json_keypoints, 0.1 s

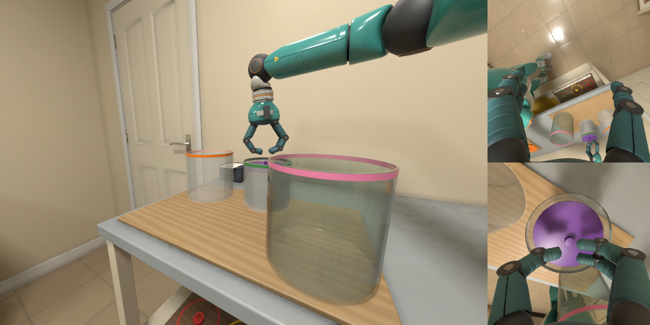R 542 -386 1026, -4 -7 -100, -51 -86 8, 20, tips 0 -18 130, 12 19 131, -12 18 131. L 387 268 1271, 0 0 -100, 100 -8 1, 126, tips 0 75 145, 12 -74 147, -12 -74 147. Base. Head -35 10. Camera 184 -53 1086, 81 -56 -18, -57 -82 0
{"right": {"points": [547.0, -377.6, 1145.5, 552.5, -369.1, 1024.3, 532.3, -403.2, 1027.5], "thumb": [0.0, -18.4, 129.9], "index": [11.5, 18.5, 131.4], "middle": [-11.5, 18.2, 131.0]}, "left": {"points": [386.8, 268.2, 1390.9, 460.2, 262.1, 1271.3, 314.6, 274.0, 1270.5], "thumb": [0.0, 75.1, 145.4], "index": [11.5, -74.1, 146.5], "middle": [-11.5, -74.1, 146.5]}, "base": [0.0, 0.0, 0.000], "head": [-0.611, 0.176]}

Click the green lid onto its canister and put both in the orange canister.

{"right": {"points": [547.3, -377.5, 1168.7, 552.5, -369.3, 1047.5, 532.6, -402.9, 1050.7], "thumb": [0.0, -17.9, 129.7], "index": [11.5, 17.8, 130.4], "middle": [-11.5, 18.0, 131.1]}, "left": {"points": [387.0, 268.3, 1390.8, 460.4, 262.2, 1271.2, 314.8, 274.0, 1270.5]}, "base": [-0.2, -0.1, 0.000]}
